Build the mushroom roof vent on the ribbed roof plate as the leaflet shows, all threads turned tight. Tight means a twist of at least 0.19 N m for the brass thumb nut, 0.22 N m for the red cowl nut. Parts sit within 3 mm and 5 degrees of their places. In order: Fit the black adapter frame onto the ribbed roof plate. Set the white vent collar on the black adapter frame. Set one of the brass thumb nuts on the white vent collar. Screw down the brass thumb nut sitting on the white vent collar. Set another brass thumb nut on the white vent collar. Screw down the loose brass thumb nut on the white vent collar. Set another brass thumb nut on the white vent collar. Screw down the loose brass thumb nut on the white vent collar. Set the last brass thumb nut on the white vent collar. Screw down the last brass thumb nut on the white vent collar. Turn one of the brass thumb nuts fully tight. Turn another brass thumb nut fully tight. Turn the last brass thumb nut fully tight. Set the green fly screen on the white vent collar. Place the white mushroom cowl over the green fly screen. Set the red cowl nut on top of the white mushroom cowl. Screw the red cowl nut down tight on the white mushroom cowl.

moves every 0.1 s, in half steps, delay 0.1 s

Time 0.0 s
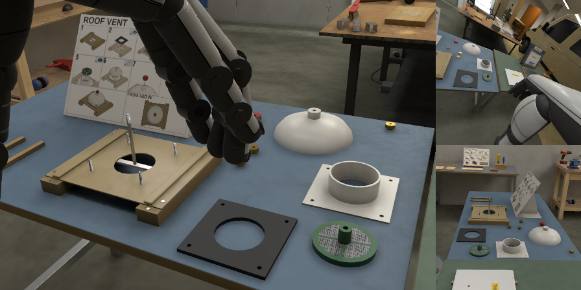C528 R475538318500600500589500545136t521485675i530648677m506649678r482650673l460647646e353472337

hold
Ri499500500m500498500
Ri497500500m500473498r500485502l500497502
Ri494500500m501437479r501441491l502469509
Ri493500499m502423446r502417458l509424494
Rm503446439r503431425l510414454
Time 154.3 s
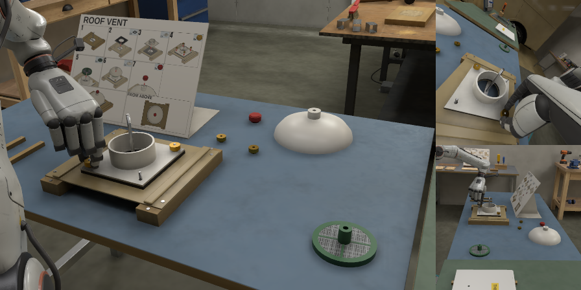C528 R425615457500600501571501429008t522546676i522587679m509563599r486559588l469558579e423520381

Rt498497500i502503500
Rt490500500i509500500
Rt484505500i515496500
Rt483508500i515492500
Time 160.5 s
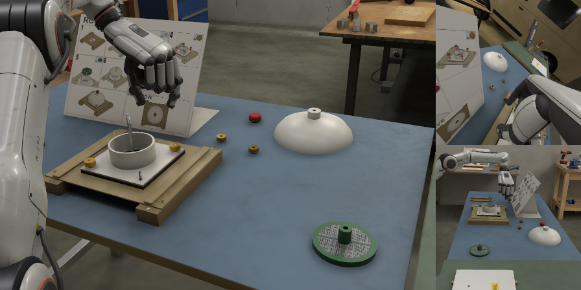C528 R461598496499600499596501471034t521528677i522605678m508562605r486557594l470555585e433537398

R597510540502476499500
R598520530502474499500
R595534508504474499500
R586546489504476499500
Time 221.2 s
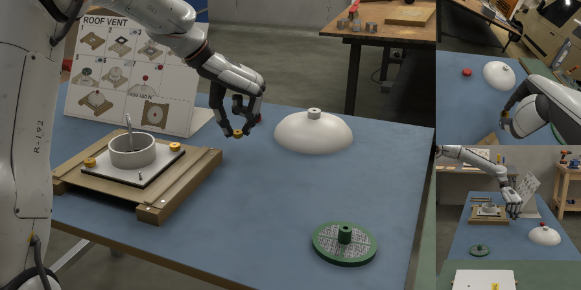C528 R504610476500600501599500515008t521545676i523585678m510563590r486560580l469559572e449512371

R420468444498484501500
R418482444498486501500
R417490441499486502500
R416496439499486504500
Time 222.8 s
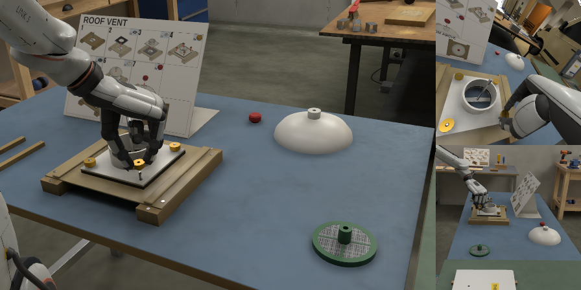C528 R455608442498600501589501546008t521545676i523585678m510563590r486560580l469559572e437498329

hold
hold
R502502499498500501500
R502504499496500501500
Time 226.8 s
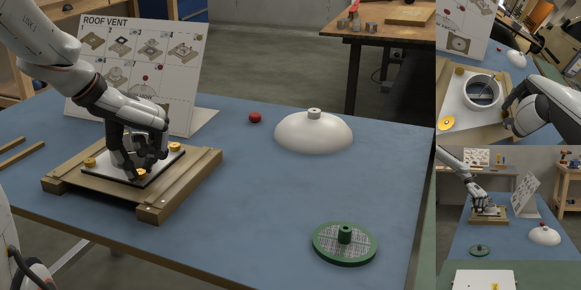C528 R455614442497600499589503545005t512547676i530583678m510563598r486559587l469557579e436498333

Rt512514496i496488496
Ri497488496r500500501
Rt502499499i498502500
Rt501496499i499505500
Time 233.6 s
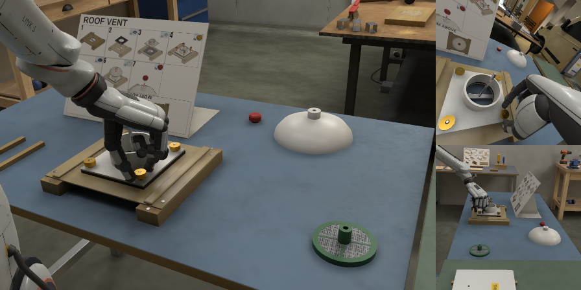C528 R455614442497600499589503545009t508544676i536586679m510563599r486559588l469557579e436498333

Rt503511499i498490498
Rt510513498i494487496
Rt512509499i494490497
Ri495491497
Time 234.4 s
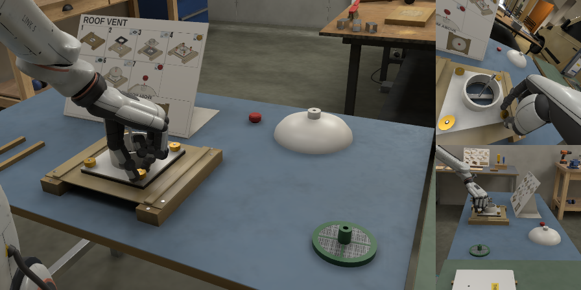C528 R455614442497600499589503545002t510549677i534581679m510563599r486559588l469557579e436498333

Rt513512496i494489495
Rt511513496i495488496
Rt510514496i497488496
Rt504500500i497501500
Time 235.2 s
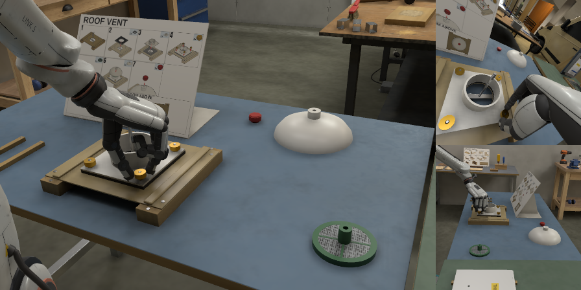C528 R455614442497600499589503545013t522542676i522588678m510563599r486559588l469557579e436498333

Rt485504500i513497500
Rt484508500i515493500
Rt490509500i509492500
Rt499510500i501490499
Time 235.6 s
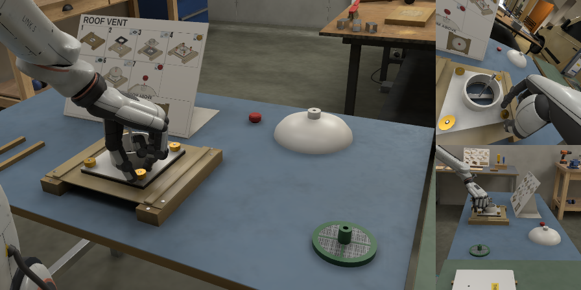C528 R455614442497600499589503545007t506546676i538584678m510563599r486559588l469557579e436498333

Rt508512499i495488497
Rt510513498i493487496
Rt511508499i495492497
Rt511507499i495492497
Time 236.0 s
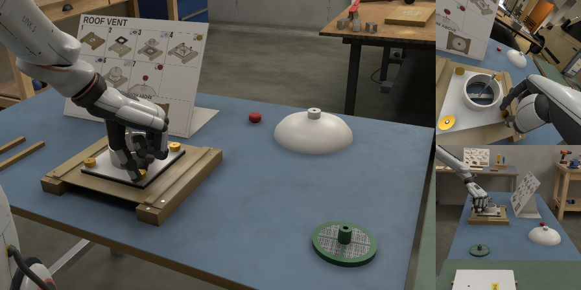C528 R455614442497600499589503545000t507553676i536578678m510563599r486559588l469557579e436498333

Rt512507498i495492496
Rt513508497i494492496
Rt514509497i494491496
Rt514510497i494490496
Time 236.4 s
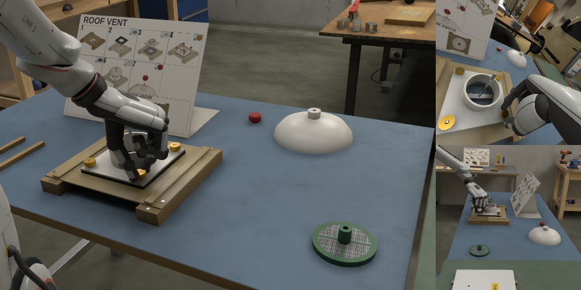C528 R455614442497600499589503545002t511549676i532581678m510563599r486559588l469557579e436498333

Rt513512496i494489495
Rt512513496
Ri497488496
Rt504499499i498502500
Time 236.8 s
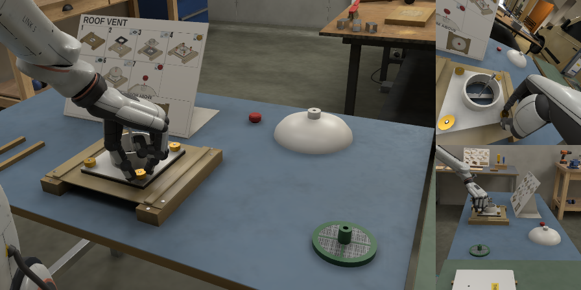C528 R455614441497600498589503545008t519545677i524584678m510563599r486559588l469557579e436498333

Rt503496499i499505500
Rt501496500i501505500
Rt495498500i505503500
Rt488502500i511498500
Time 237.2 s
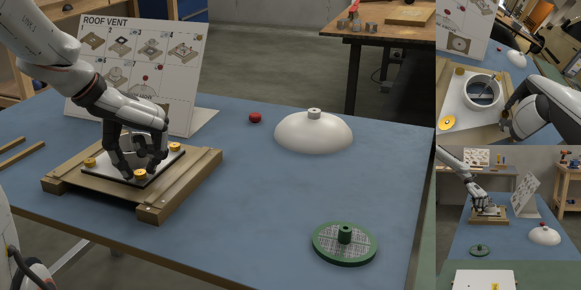C528 R455614442497600499589503545014t522541676i523589678m510563599r486559588l469557579e436498333

Rt484507500i515494500
Rt487509500i513492500
Rt496510499i505492499
Rt505511499i497489498
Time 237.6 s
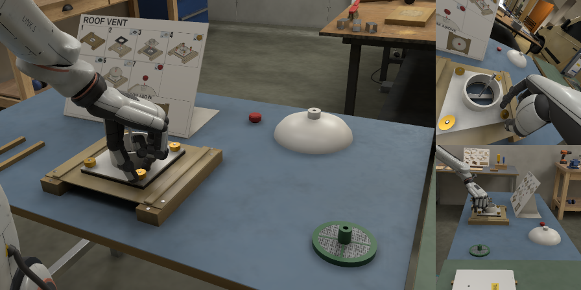C528 R455614442497600499589503545004t504548676i540583678m510563599r486559588l469557579e436498333

Rt510513498i493487496
Rt512509499i494490497
Ri495491497
Rt512508499i495491497
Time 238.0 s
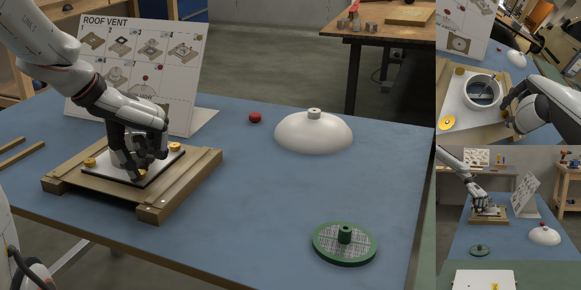C528 R455614441497600499589503545000t507551676i537579678m510563599r486559588l469557579e436498333

Rt513508498i494491496
Rt513509497i493491495
Rt514510496i493490495
Rt513512496i494489496
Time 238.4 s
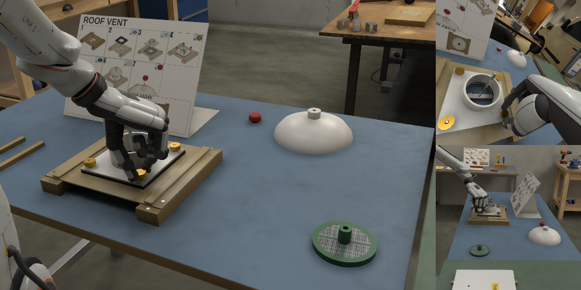C528 R455614441497600498589503545004t513547677i531582678m510563599r486559588l469557579e436498333

Rt511513496i495488496
Rt509514496
Rt503500500i497501500
Rt502497500i499504500
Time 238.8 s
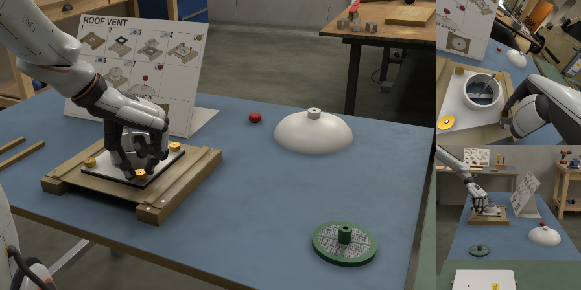C528 R455614441497600498589503545007t521545677i523584678m510563599r486559588l469557579e436498333

Rt501495500i499505500
R500500500t498497499i503504499
Rt491500499i509501500
Rt485505499i514496500
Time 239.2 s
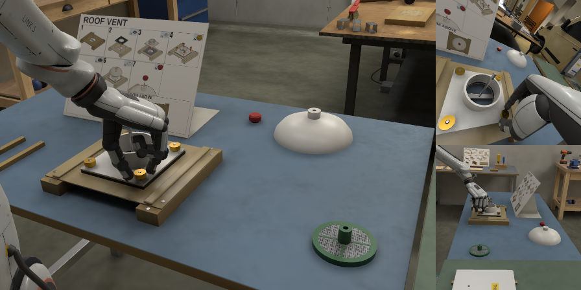C528 R455614442497600498589503545014t521541676i525589678m510563599r486559588l469557579e436498333

Rt485508500i514492500
Rt491509500i507492499
Rt501510500i500490499
Rt508512499i494488497
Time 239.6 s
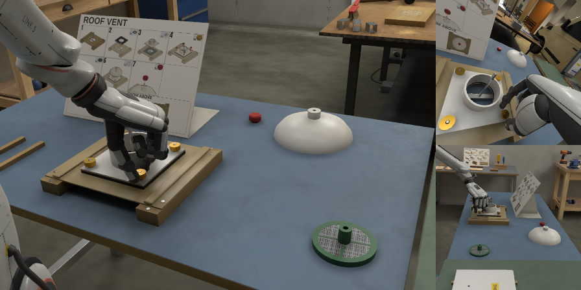C528 R455614442497600499589503545001t504550676i539581678m510563599r486559588l469557579e436498333

Rt510512498i493487496
Rt511508499i495492497
Rt512507499i496492497
Rt512507498i495492497
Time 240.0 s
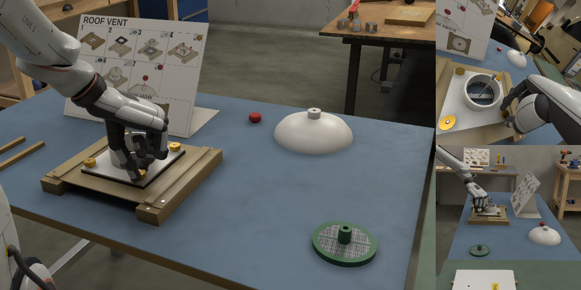C528 R455614442497600499589503545000t507552676i536578678m510563599r486559588l469557579e436498333

Rt513508497i494492496
Rt513509497i493492496
Rt514511497i494491496
Rt513512496i495489496
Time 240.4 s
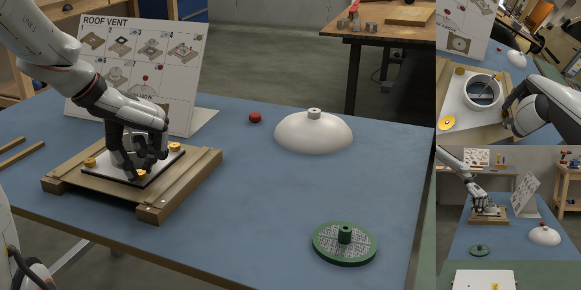C528 R455614442497600499589503545005t513547676i529582678m510563599r486559588l469557579e436498333

Rt512513496i496488496
hold
Rt504499500i498503500
Rt502496500i499505500
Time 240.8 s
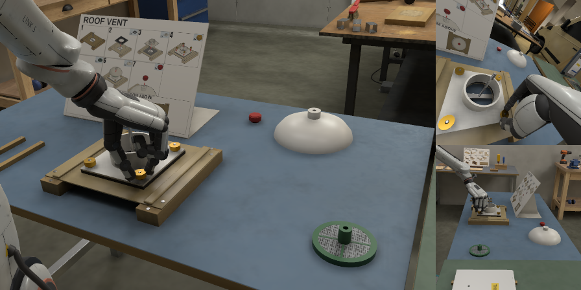C528 R455614441497600499589503545008t520544677i523584678m510563599r486559588l469557579e436498333

Rt500496499i501505499
Rt494499499i506502499
Rt487503500i512498500
Rt484507500i515494500
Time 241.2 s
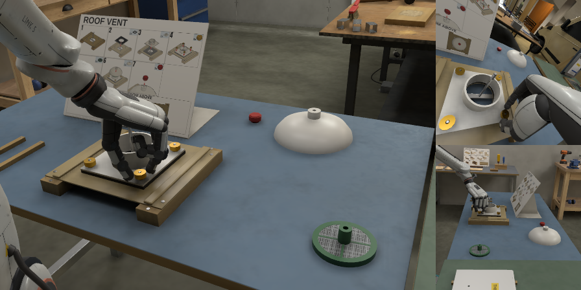C528 R455614442497600499589503545014t518541676i527589678m510563599r486559588l469557579e436498333

Rt489509500i511492500
Rt497510499i503491499
Rt506512499i496488498
Rt510513498i493487496
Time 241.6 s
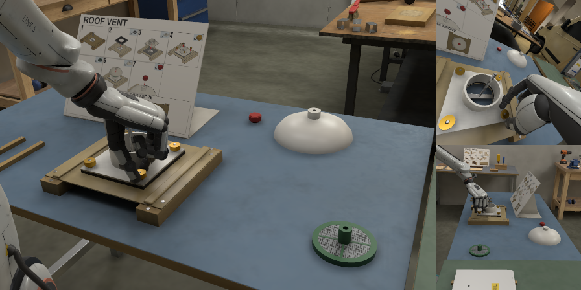C528 R455614442497600499589503545000t505551676i539579677m510563599r486559588l469557579e436498333

Rt512508499i495491497
Ri495491497
Rt512508499i495491497
Rt513508498i494492496
Rt514509497i493491496
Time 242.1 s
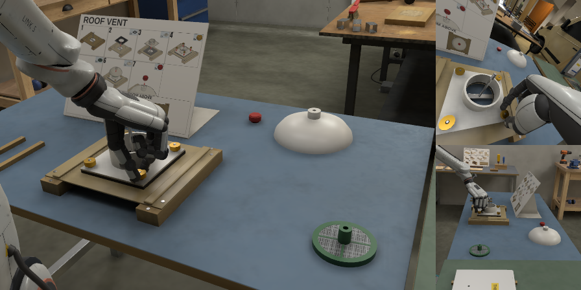C528 R455614442497600499589503545000t508550676i535580678m510563599r486559588l469557579e436498333

Rt515510496i494490495
Rt513512496i494489495
Rt511513496i495488496
Rt509514496
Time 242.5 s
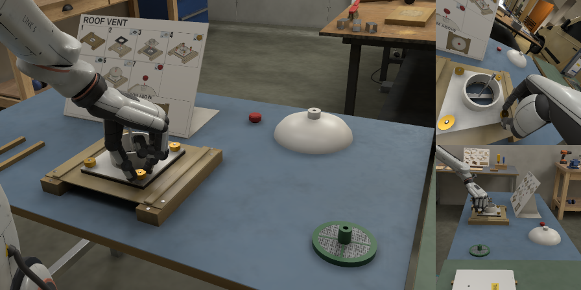C528 R455614441497600498589503545007t517546676i527584678m510563599r486559588l469557579e436498333

Rt503499499i498501500
Rt501496500i500504500
Rt500496500i500505500
Rt496498500i504504500
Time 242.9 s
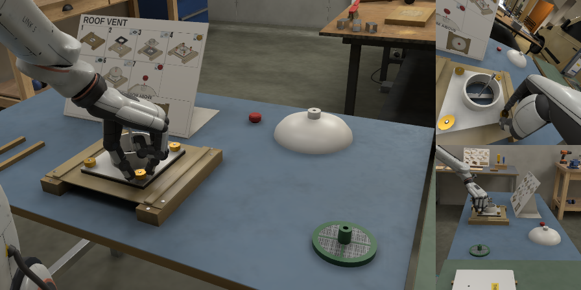C528 R455614441497600499589503545010t522543676i523586678m510563599r486559588l469557579e436498333

Rt489501500i510500500
Rt484505500i514495500
Rt485508500i513492500
Rt493509499i506492499
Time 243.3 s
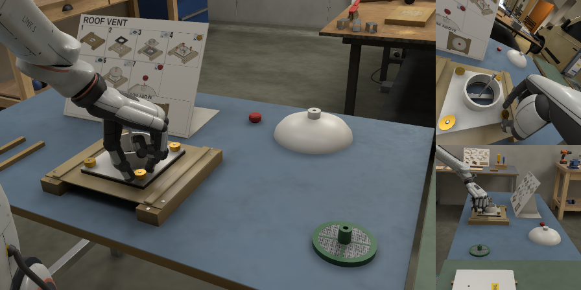C528 R455614442497600498589503545011t511543676i533587678m510563599r486559588l469557579e436498333

Rt504511499i499490498
Rt510513498i494487496
Rt512508499i494490497
Rt511507499
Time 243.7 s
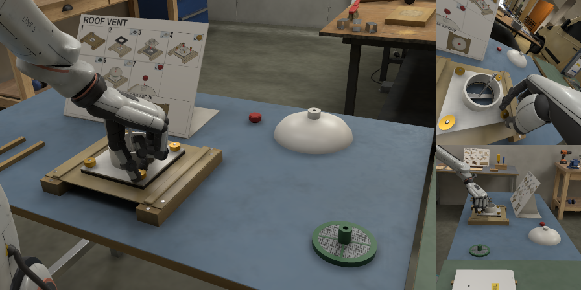C528 R455614442497600498589503545000t506552676i538577677m510563599r486559588l469557579e436498333

Rt511507499i495492497
Rt512508498i495492496
Rt513508497i494492496
Rt514509497i494491496
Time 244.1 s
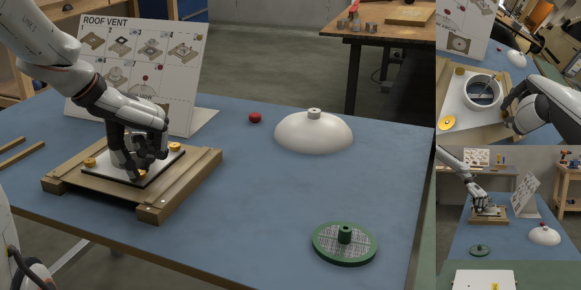C528 R455614442497600499589503545001t510550676i534580678m510563599r486559588l469557579e436498333

Rt514511497i494490496
Rt513512496i494489496
Rt512513496
Rt506500500i496501500
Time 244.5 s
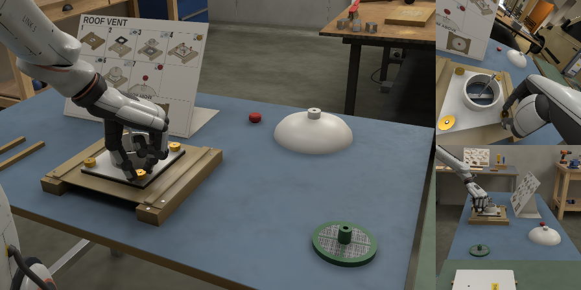C528 R455614442497600499589503545007t517545677i525584678m510563599r486559588l469557579e436498333

Rt504498500i498503500
Rt502496500i499505500
Rt499497499i502504499
Rt492500500i508501500
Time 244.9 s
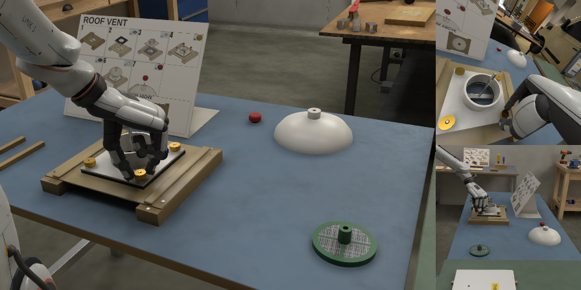C528 R455614442497600499589503545012t522542677i522587678m510563599r486559588l469557579e436498333

Rt486504500i514497500
Rt485508500i515493500
Rt490509499i509492499
Rt499510499i501491499
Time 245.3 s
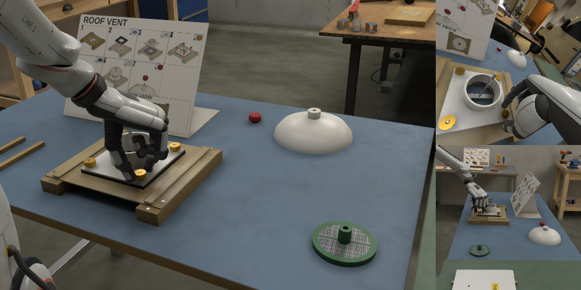C528 R455614442497600499589503545009t508544677i537586678m510563599r486559588l469557579e436498333

Rt507512499i495488498
Rt510513498i493487496
Rt512508499i495491497
Ri495491497
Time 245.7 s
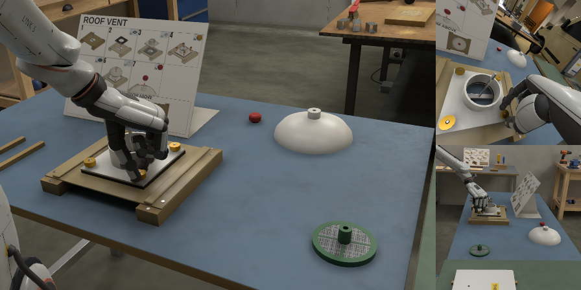C528 R455614442497600499589503545000t506552676i537578678m510563599r486559588l469557579e436498333

Rt513508498i495492496
Rt513508498i494492496
Rt514509497i493491495
Rt514510497i493490496
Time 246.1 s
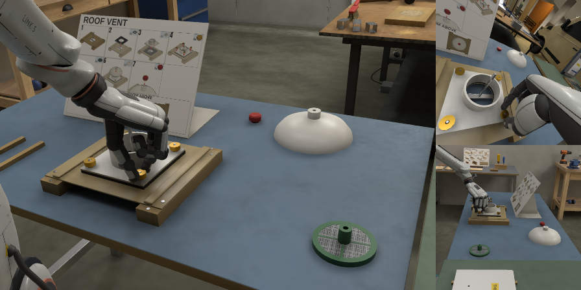C528 R455614442497600499589503545003t510548676i533582678m510563599r486559588l469557579e436498333

Rt513512496i494489496
Rt511513496i496488496
hold
Rt503499500i498502500
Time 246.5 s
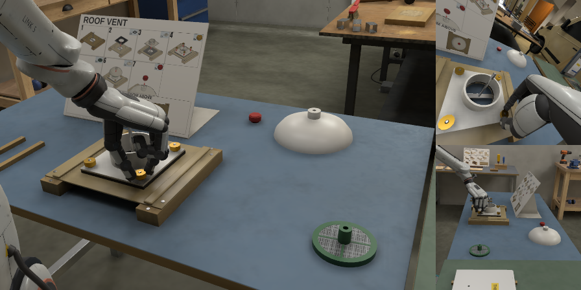C528 R455614441497600498589503545007t521545677i524584678m510563599r486559588l469557579e436498333

Rt501496499i499505500
Rt500496500i500505500
Rt495498500i505503500
Rt488501500i512499500
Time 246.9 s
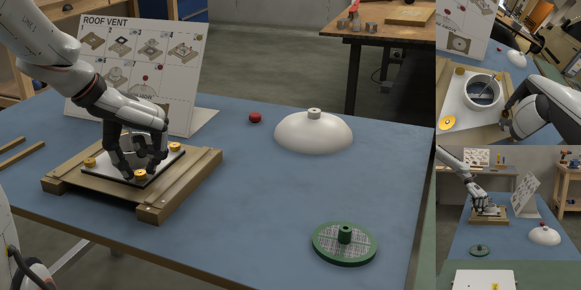C528 R455614442497600498589503545014t521541676i524589678m510563599r486559588l469557579e436498333

Rt484506500i515494500
Rt486508500i512492500
Rt495509499i504491499
Rt505512499i497489498
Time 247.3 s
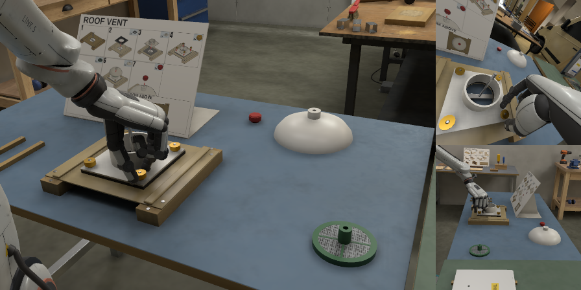C528 R455614442497600499589503545004t504547677i540583678m510563599r486559588l469557579e436498333

Rt510513498i493487496
Rt512508499i495491497
hold
Rt512507499i496492497
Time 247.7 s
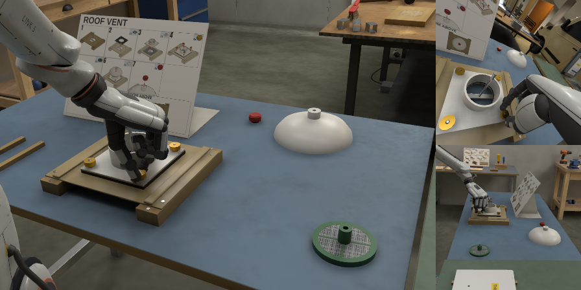C528 R455614442497600498589503545000t508552676i536578678m510563599r486559588l469557579e436498333

Rt512508498i494492496
Rt513508497i493492496
Rt514509497i493491496
R501500498t514511496i494490495
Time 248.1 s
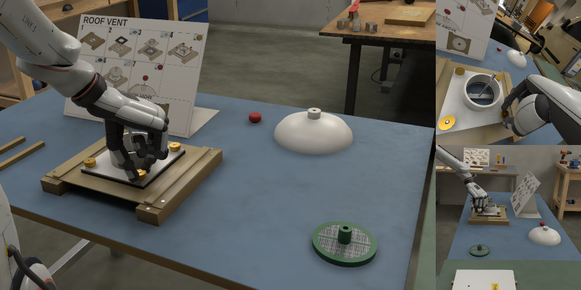C528 R455614442497600498589503545003t512548676i531582678m510563599r486559588l469557579e436498333

Rt513512496i495489496
Rt511514496i496488496
Rt505500500i497501500
Rt503497500i499504500
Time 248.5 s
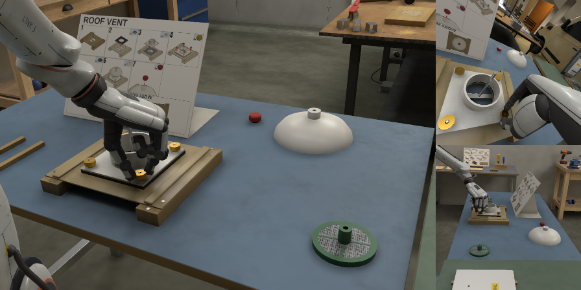C528 R455614441497600499589503545008t520545676i523585678m510563599r486559588l469557579e436498333

Rt502496500i500505500
Rt498497500i503503500
Rt491500500i509500500
Rt485505500i514495500
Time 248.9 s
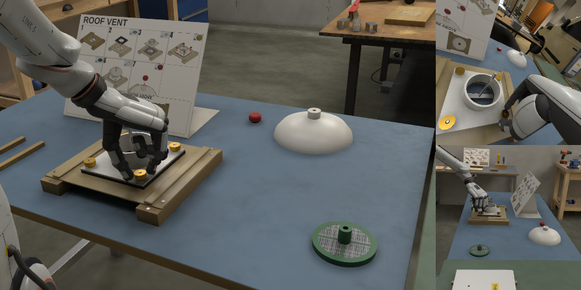C528 R455614442497600499589503545014t520541677i524589678m510563599r486559588l469557579e436498333

Rt485508499i514492499
Rt492509499i508492499
Rt501510499i500491498
Rt508512499i494488497
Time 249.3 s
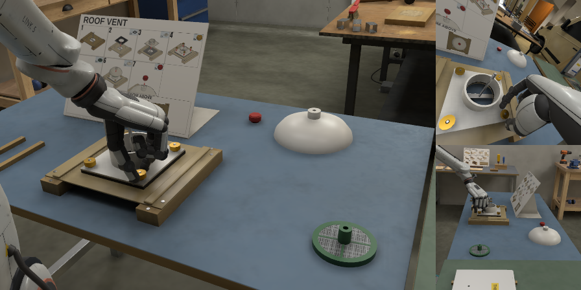C528 R455614442497600499589503545001t505550676i540581678m510563599r486559588l469557579e436498333

Rt510512499i493487497
Rt511508499i494491497
Rt512508499
Rt513508498i495492496
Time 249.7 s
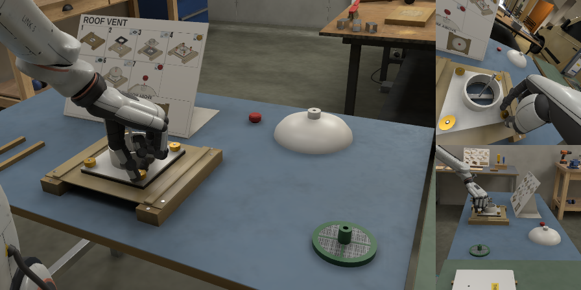C528 R455614442497600499589503545000t507551676i536579678m510563599r486559588l469557579e436498333

Rt513508497i494491496
Rt514509497i493491496
Rt514511496i493489495
Rt512513496i494488495
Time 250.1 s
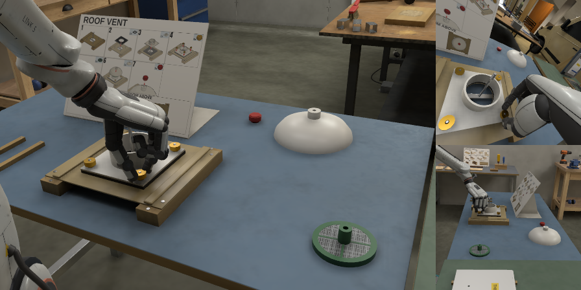C528 R455614441497600498589503545005t515546677i529583678m510563599r486559588l469557579e436498333

Rt510514496
R500500500t508514496i499487496
Rt502498499i499503500
Rt501495499i500505500
